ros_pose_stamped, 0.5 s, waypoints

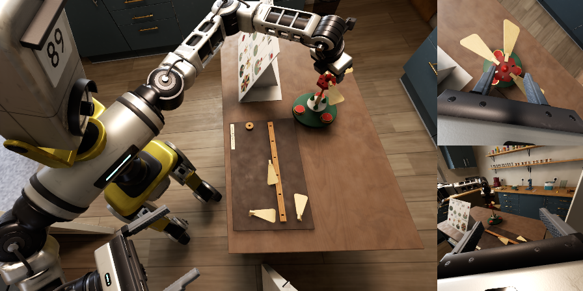R 332 -23 412, 32 94 -7, 94 -31 14, 110. L 352 633 232, 16 40 -90, 94 -35 1, 55. Base. Camera 440 45 793, -37 27 -89, 78 61 -14
right_pose: {position: {x: 0.3322, y: -0.0226, z: 0.4123}, orientation: {x: -0.562, y: -0.468, z: -0.582, w: 0.355}}
right_gripper: {position: 0.1100}
left_pose: {position: {x: 0.3517, y: 0.6327, z: 0.2324}, orientation: {x: -0.801, y: -0.556, z: -0.185, w: 0.123}}
left_gripper: {position: 0.0554}
base: {forward: 0.0000, left: 0.0000, turn_left: 0.000}

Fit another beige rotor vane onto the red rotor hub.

right_pose: {position: {x: 0.3320, y: -0.0230, z: 0.4124}, orientation: {x: -0.562, y: -0.468, z: -0.582, w: 0.355}}
left_pose: {position: {x: 0.3556, y: 0.4581, z: 0.1779}, orientation: {x: -0.861, y: -0.483, z: -0.159, w: 0.028}}
left_gripper: {position: 0.0584}
